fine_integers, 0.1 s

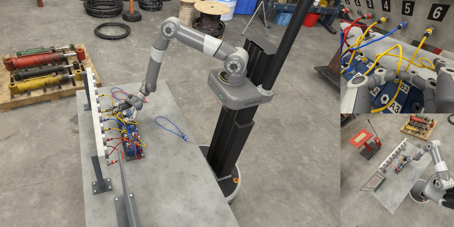R 665 -165 935, 77 39 -50, 45 -89 0, 0, tips 0 -13 157, 30 100 174, 0 10 159, -30 98 175. Base. Camera 835 868 1989, -32 -65 -69, -93 37 8
66486,-16468,93459,-24650,-5898,-14231,0,0,-1321,15657,3034,10011,17440,0,994,15873,-3034,9795,17541,0,0,0

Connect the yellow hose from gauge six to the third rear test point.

66454,-16652,93597,-24671,-5905,-14228,0,0,-721,15257,3034,11111,16740,0,-206,15073,-3034,10995,16841,-9,-1,1
